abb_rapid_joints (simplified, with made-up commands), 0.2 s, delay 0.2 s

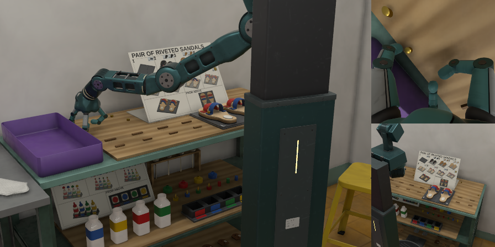R joints -51 52 40 -17 -45 -166, 525 482 15, 19 2 -98, -73 -66 -16, 61, tips 0 -77 152, 17 10 113, -17 10 112. Torso joints 585. Base. Camera -1265 717 636, 89 -32 -32, -34 -94 -1
MoveAbsJ [-51.0,52.1,39.7,-16.7,-44.5,-166.4], v10, fine, tool0;
g_MoveTo 60.9;
Set_thumb [0.0,-76.7,152.4];
Set_index [17.1,9.9,112.7];
Set_middle [-17.1,9.9,112.3];
Set_torso [584.7];
Set_base [0.0,0.0,0.0];

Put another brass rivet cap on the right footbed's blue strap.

MoveAbsJ [-50.7,46.3,51.8,-14.8,-50.5,-169.0], v300, fine, tool0;
g_MoveTo 60.8;
Set_thumb [0.0,-76.6,152.4];
Set_index [17.3,9.8,112.7];
Set_middle [-17.7,10.0,112.3];
